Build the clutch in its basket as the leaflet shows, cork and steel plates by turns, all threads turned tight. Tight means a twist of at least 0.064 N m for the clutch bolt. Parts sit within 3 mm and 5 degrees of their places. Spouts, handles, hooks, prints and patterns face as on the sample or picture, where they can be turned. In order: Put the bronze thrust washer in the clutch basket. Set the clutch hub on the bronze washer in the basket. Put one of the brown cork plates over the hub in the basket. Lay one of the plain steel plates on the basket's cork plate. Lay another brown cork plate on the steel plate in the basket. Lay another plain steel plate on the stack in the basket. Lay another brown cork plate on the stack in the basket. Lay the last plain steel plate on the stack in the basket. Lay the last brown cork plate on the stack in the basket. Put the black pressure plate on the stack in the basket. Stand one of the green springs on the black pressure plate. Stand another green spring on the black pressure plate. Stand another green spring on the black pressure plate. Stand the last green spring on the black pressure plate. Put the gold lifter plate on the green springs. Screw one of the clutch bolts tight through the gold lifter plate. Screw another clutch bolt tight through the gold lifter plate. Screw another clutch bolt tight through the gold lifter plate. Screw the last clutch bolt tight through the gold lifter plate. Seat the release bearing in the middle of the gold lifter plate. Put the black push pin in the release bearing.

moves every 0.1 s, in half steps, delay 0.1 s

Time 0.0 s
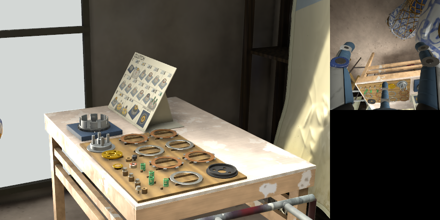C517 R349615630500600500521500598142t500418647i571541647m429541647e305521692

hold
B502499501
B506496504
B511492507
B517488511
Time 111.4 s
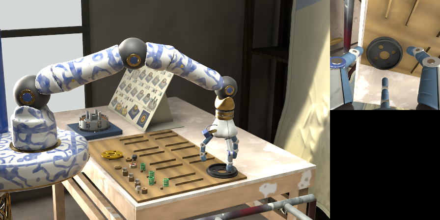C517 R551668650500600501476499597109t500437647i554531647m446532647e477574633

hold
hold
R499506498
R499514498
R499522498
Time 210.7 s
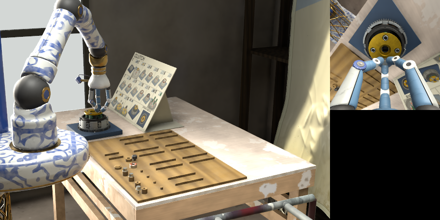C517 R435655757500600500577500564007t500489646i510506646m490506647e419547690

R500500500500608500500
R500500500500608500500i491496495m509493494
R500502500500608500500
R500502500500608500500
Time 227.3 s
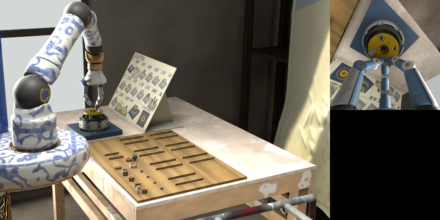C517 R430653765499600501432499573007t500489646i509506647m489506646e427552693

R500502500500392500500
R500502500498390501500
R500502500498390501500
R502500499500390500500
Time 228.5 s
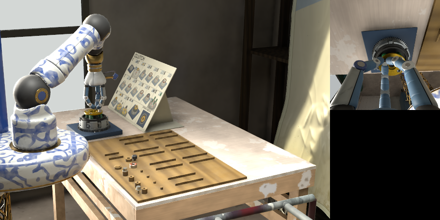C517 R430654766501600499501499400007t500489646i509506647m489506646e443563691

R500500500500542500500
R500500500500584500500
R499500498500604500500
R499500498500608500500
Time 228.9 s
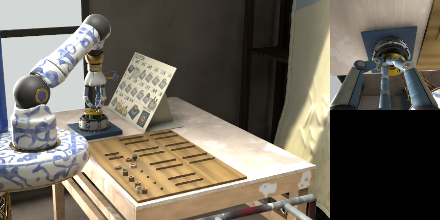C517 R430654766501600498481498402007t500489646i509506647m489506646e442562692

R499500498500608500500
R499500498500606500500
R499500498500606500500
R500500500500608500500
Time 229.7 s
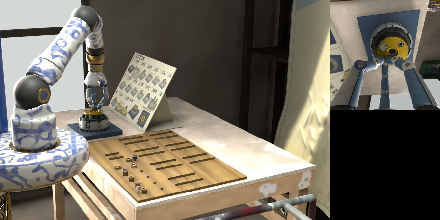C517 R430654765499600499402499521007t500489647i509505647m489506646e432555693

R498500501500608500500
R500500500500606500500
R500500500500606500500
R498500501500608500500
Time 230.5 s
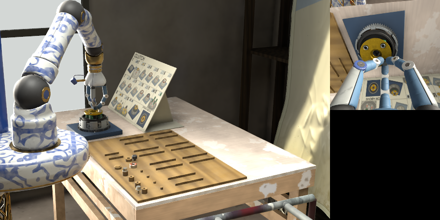C517 R430654765500600501522499597007t500489647i509505647m489506646e420551694

R500500500502606499500
R501500502502608499500
R500500500500608500500
R500500500500608500500
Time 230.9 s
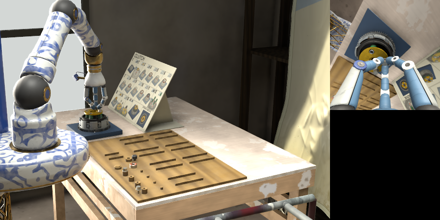C517 R430654765501600502585498553007t500489647i509505647m489506646e413550696

R500500500500608500500
R502500499500608500500
R502500499500606500500
R502500499500606500500
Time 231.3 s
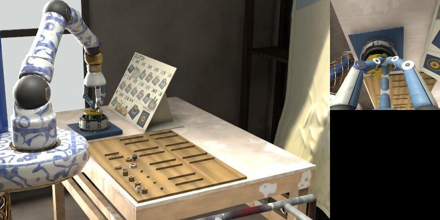C517 R430655765502600500597499476007t500489647i509505647m489506646e407551697

R502500499500608500500
R502500499500608500500
R500500500500608500500
R500500500500608500500
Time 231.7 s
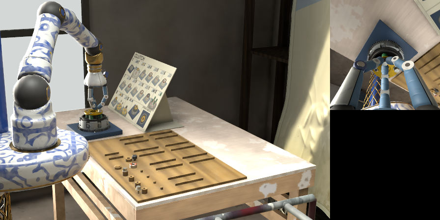C517 R431655765501600499552499414007t500489647i509505647m489506646e402553699

R499500498500606500500
R499500498500600500500t500509495i490494494m509494495
R502500499500564500500t500503498i496498498m503498498
R500500500500524500500t500499500i501500500m500501500
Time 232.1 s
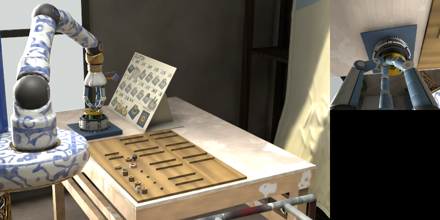C517 R431655765501600499477499403007t500488647i509505647m489506646e397555701

Rt500499500i501501500m499501500
Rt500498500i502501500m499501500
Rt500498500i502501500m498501500
Rt500495500i505503500m496502500
hold
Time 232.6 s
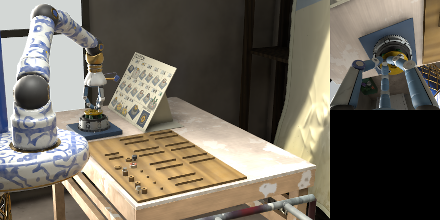C517 R431655765501600498467499406012t500486647i512507647m487508646e396555701

Rm498501500
hold
hold
hold
R500498500500456500500
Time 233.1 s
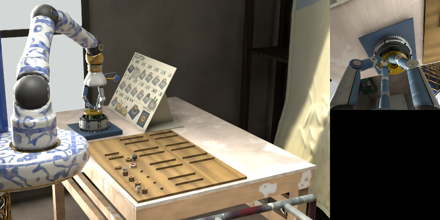C517 R431655765501600498467499406021t500482647i516509647m484509646e396555701

R500496500500412500500e515492493
R502496499500392500500
R500496500500390500500
R500496500500392500500
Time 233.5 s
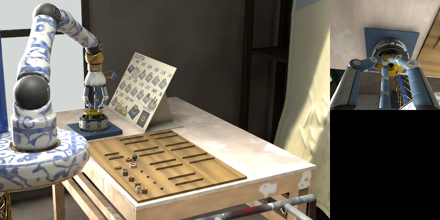C517 R431654765501600499518498402021t500482647i516509647m484509646e399554700

R499498498500392500500
R498500499500392500500
R498500501500392500500
R500498500500390500500
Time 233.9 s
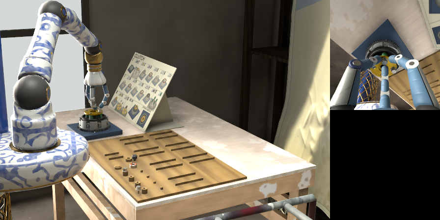C517 R430654765502600500583498444021t500482647i516509647m484509646e404552698

R500498500500390500500
R500500500500392500500
R500500500500392500500
R499498498500392500500
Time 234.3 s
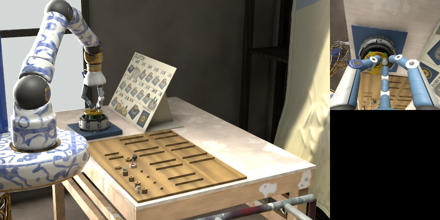C517 R430654765502600501598498521021t500482647i516509647m484509646e410550696

R501498498500390500500
R502498499500390500500
R500500500498392501500
R500500500498392501500
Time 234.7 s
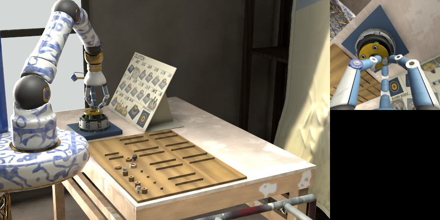C517 R430653765501600502552498585021t500482647i516509647m484509646e417550694

R500500500500392500500
R500498500501392502500
R499498498500390500500
R500500500500390500500
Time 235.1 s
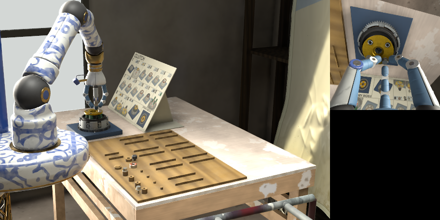C517 R430653765499600501476498597021t500482647i516509647m484509646e424551693

R500500500500392500500
R500500500498392501500
R500500500498392501500
R500500500500392500500
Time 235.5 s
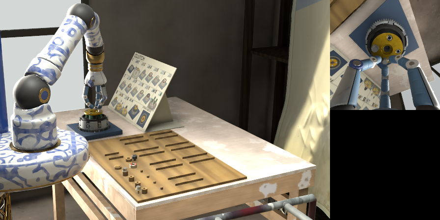C517 R430653765498600500413499550021t500482647i516509647m484509646e430554692

R502500499500390500500
R500498500500390500500
R500500500500392500500t500503500i497498500m502499501
R500502500500392500500t500506500i495497500m504498501
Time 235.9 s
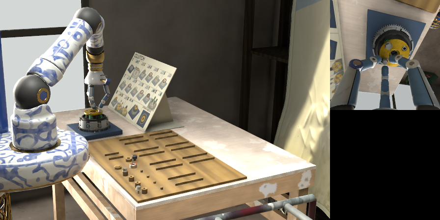C517 R430653765499600498404498472021t500482647i516509647m484509646e435557692

R499504498500392500500m504497500
R500502500500390500500t500506500i495497500m505497500
R500502500500398500500t500501499i495497499m506497499
R500500500500436500500t500500499i494497499m501500499
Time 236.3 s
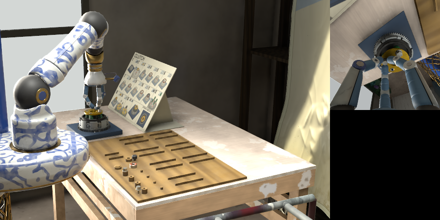C517 R430654766500600498453499412011t500487647i512507647m487507647e440561692

R500500500500484500500t500504499i496498498m504498498
R500500500500540500500t500507498i493495496m508496496
R500500500500584500500t500508497i493495495m509495495
R500500500500606500500i492494495m509494495
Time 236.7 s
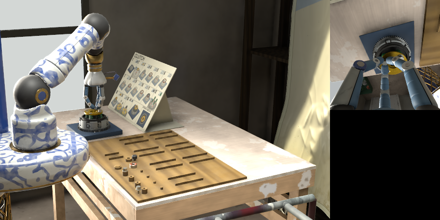C517 R430654766501600498468499405008t500488647i510506647m489507647e441561692

R499500498500610500500t500508496i491494494m509494494
R499500498500610500500i489494493m510493494
R500500500500608500500t500509496
R500500500500608500500i489494494
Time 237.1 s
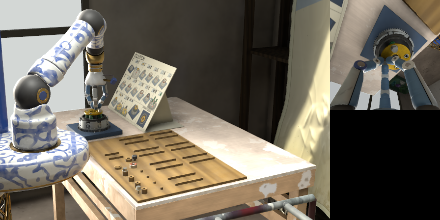C517 R430654765499600498410498456007t500489647i510505647m489506647e436558692

R500498500502608499500
R498498501500610500500
R498498501500610500500
R498500501500608500500
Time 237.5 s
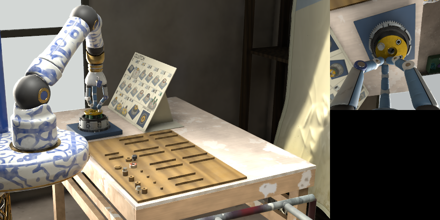C517 R430654765498600500406498534007t500489647i510506647m490506647e431555692

R500500500500608500500
R500500500500608500500
R500500500500610500500
R500500500500610500500
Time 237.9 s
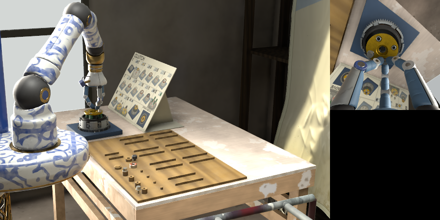C517 R430654765498600501459499591007t500489647i510506647m490506647e425552693

R500500500500608500500
R500500500500608500500
R500500500500608500500
R500500500500608500500
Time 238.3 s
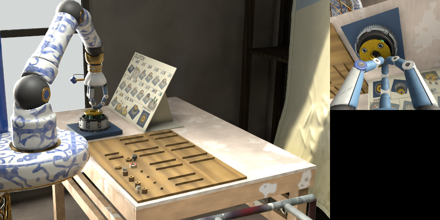C517 R430654765499600501537499593007t500489647i510506647m490506647e419551694

R500500500500608500500
R500500500500610500500
R500500500500610500500
R500500500499608498500
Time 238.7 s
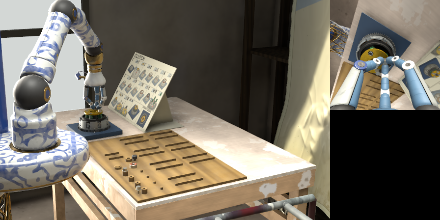C517 R430654765500600501592499538007t500489647i510506647m489506647e412550696

R500500500499608498500m509492495
R500500500500608500500
R502500499500610500500e466508510
R502500499500610500500
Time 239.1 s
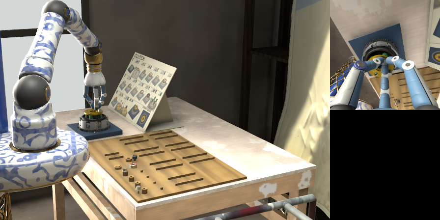C517 R430654765502600500592499460007t500489647i510506647m489506647e406551698

R500500500500608500500
R500500500500608500500
R500500500500608500500
R499500498500608500500
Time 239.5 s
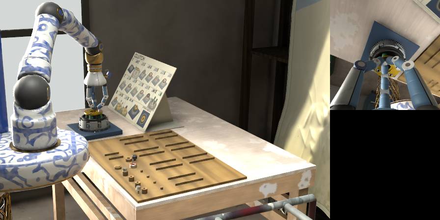C517 R430654765501600499535499406007t500489647i510506647m489506647e400553700

R499500498500602500500t500507497i492495496m507494496
R500500500498564501500t500502499i497498499m503498499
R500500500498524501500t500499500i500501500m499500500
R500500500500504500500t500499500i501501500m499501500
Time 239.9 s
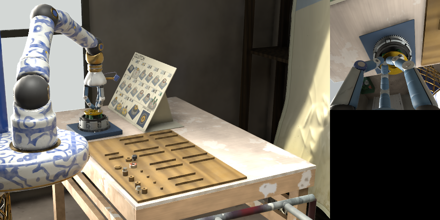C517 R430654765500600498469498405008t500488647i510506647m489506647e396555701

Rt500498500i501501500m498501500
Rt500498500i502501500m498501500
Rt500494499i505503499m495502499
Rm496502499
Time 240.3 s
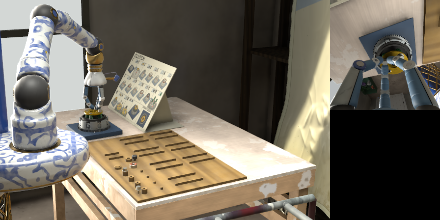C517 R430654765500600498467498405012t500486647i512507647m487507647e396556701

Rt500497500m498502500
Rt500499500m499501500
hold
hold
R500498500500456500500
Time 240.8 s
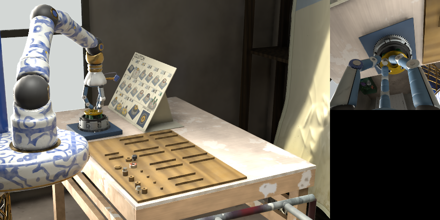C517 R430654765500600498468498405021t500481647i516510646m484509647e396556701

R500498500500410500500
R502496499500392500500
R500496500500392500500
R500496500502392499500
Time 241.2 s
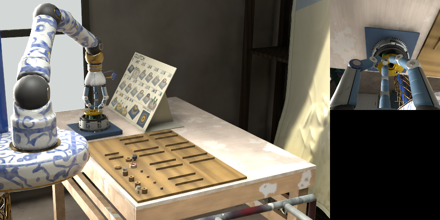C517 R430654765501600498519498402022t500481647i516510646m484509647e399554700

R499498498502390499500
R499500498500390500500
R500500500500392500500
R500498500500392500500
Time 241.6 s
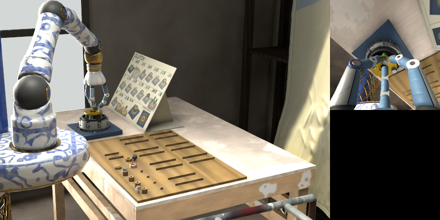C517 R430654765502600500584498445022t500481647i517510646m484509647e405551698

R499498498500392500500
R500500500500392500500
R500500500500392500500
R500500500500390500500
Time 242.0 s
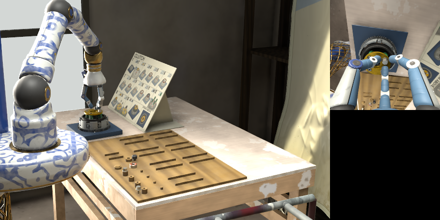C517 R430654765501600501598498522022t500481647i516510646m484509647e411550696

R499498498500390500500
R500500500500392500500
R500500500500392500500
R500500500500390500500
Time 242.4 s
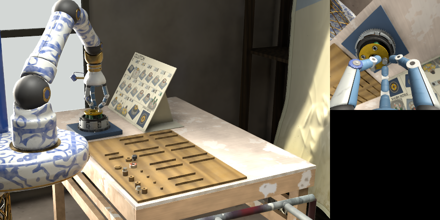C517 R430654765500600502552498585022t500481647i516510646m484509647e417550694

R499498498498390501500
R501500498498392501500
R500500500500392500500
R500500500500392500500
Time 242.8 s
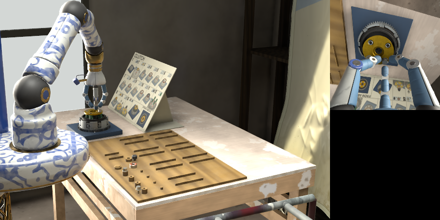C517 R430654765499600501474499597022t500481647i516510646m484509647e424552693

R500498500500392500500
R500500500500392500500
R500500500500390500500
R500500500498390501500
